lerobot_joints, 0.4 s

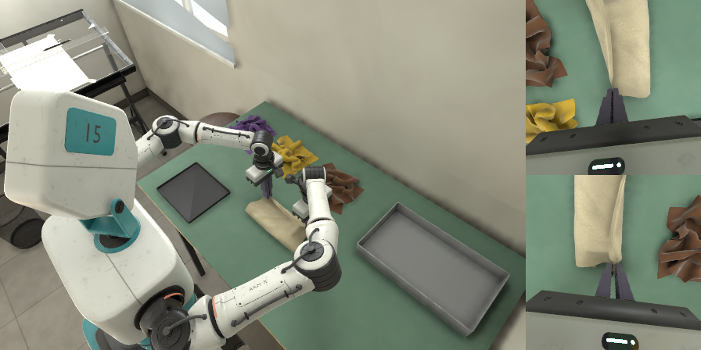R joints 102 23 -113 74 -74 76 -44, 551 -149 44, 0 0 -100, 100 1 0, 9. L joints 92 13 -97 68 95 -85 -34, 543 55 44, 0 0 -100, -100 -1 0, 2. Torso joints 273. Base. Camera 82 -532 1025, 40 52 -76, 74 -67 -7
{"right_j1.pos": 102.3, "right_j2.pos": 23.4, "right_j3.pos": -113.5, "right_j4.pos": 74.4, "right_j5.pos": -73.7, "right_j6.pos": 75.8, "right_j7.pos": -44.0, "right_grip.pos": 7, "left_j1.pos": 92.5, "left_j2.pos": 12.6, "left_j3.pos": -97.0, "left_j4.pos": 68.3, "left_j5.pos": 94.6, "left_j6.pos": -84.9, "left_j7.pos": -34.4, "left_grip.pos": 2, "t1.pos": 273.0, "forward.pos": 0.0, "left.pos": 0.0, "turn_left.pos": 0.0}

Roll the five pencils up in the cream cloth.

{"right_j1.pos": 100.8, "right_j2.pos": 22.9, "right_j3.pos": -115.3, "right_j4.pos": 74.4, "right_j5.pos": -74.2, "right_j6.pos": 72.8, "right_j7.pos": -43.6, "right_grip.pos": 2, "left_j1.pos": 90.3, "left_j2.pos": 12.6, "left_j3.pos": -97.9, "left_j4.pos": 68.2, "left_j5.pos": 93.1, "left_j6.pos": -82.8, "left_j7.pos": -34.3, "left_grip.pos": 0, "t1.pos": 273.6, "forward.pos": -0.1, "left.pos": 0.0, "turn_left.pos": 0.0}
